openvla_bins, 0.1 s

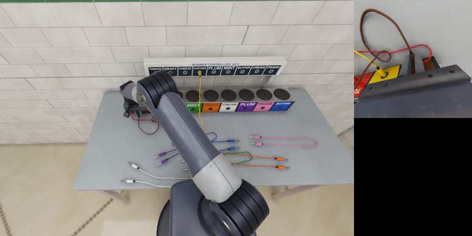R -221 -22 928, -1 48 88, -100 1 -1, 12. Base. Head 0 55. Camera 1571, 0 -57 -82

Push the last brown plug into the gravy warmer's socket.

128 124 130 129 128 127 1 128 128 128 128 128
